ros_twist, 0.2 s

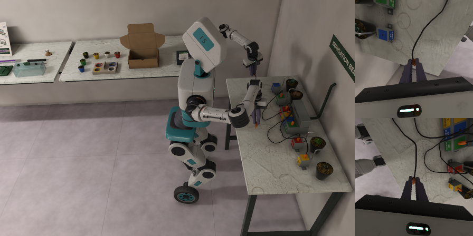R 411 -158 144, 15 -14 -98, 93 -33 19, 12. L 413 329 146, 14 23 -96, -85 -47 -24, 12. Base. Camera 171 -1424 1426, -13 70 -71, 99 13 -6

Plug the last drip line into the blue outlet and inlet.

right_twist: {linear: {x: 0.131, y: 0.097, z: 0.014}, angular: {x: 0.54, y: -0.30, z: -0.27}}
right_gripper: {position: 0.000}
left_twist: {linear: {x: 0.117, y: -0.041, z: 0.019}, angular: {x: -0.44, y: -0.39, z: 0.37}}
left_gripper: {position: 0.000}
cmd_vel: {linear: {x: 0.000, y: 0.000}, angular: {z: 0.00}}
